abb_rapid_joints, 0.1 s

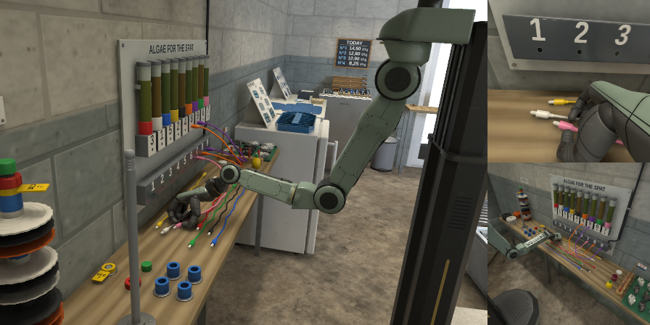R joints 6 14 85 19 -56 19, 717 42 752, 17 49 -86, 95 -32 0, 9, tips 22 36 129, 24 75 130, 8 52 89, -14 48 79. Torso joints 593. Camera 252 1183 1400, 20 -93 -31, -97 -23 5
MoveAbsJ [5.5,14.2,84.8,18.6,-55.6,19.4], vmax, fine, tool0;
g_MoveTo 8.7;
Set_thumb [22.3,35.8,128.6];
Set_index [23.8,75.0,130.3];
Set_middle [8.2,52.2,89.5];
Set_ring [-13.8,48.4,79.1];
Set_torso [592.7];

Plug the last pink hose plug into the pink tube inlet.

MoveAbsJ [5.5,14.2,83.9,18.5,-55.0,19.3], vmax, fine, tool0;
g_MoveTo 5.2;
Set_thumb [22.3,38.3,128.6];
Set_index [23.9,73.1,130.3];
Set_middle [8.2,52.3,89.1];
Set_ring [-13.8,48.3,78.8];
